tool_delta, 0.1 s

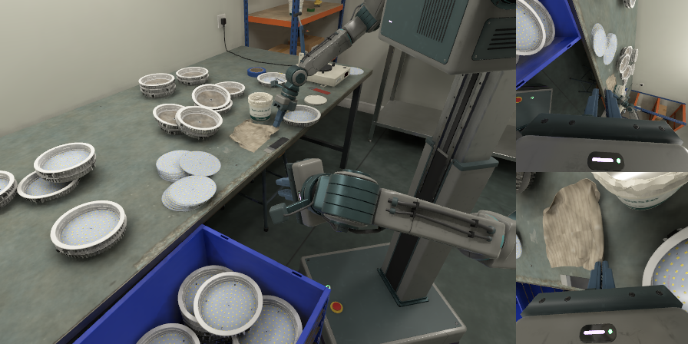R 75 624 1190, -35 91 -20, 55 37 74, 2. L 51 409 504, -39 51 77, -20 -86 47, 12. Camera 1412, 0 59 81, 100 1 0

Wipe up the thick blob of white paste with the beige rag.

R500501500500500500502 L500500500500500500500
